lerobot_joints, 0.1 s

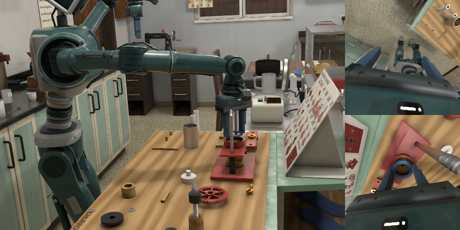R joints 95 47 -106 55 -80 81 -107, 573 -425 1020, 0 0 -100, -91 -41 0, 51. L joints 143 43 -102 113 -45 98 -111, 316 157 1294, 0 0 -100, 0 -100 0, 110. Torso joints 482. Base. Camera 243 -1668 1442, 11 96 -27, 99 -13 -6
{"right_j1.pos": 94.8, "right_j2.pos": 47.0, "right_j3.pos": -106.3, "right_j4.pos": 55.4, "right_j5.pos": -79.9, "right_j6.pos": 81.3, "right_j7.pos": -107.2, "right_grip.pos": 47, "left_j1.pos": 143.2, "left_j2.pos": 43.3, "left_j3.pos": -102.5, "left_j4.pos": 113.2, "left_j5.pos": -45.3, "left_j6.pos": 98.2, "left_j7.pos": -110.9, "left_grip.pos": 100, "t1.pos": 481.6, "forward.pos": 0.0, "left.pos": 0.0, "turn_left.pos": 0.0}

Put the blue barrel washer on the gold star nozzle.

{"right_j1.pos": 94.3, "right_j2.pos": 47.3, "right_j3.pos": -106.4, "right_j4.pos": 55.8, "right_j5.pos": -80.1, "right_j6.pos": 80.4, "right_j7.pos": -107.1, "right_grip.pos": 39, "left_j1.pos": 143.2, "left_j2.pos": 43.3, "left_j3.pos": -102.5, "left_j4.pos": 113.2, "left_j5.pos": -45.3, "left_j6.pos": 98.1, "left_j7.pos": -110.9, "left_grip.pos": 100, "t1.pos": 481.7, "forward.pos": 0.0, "left.pos": 0.0, "turn_left.pos": 0.0}
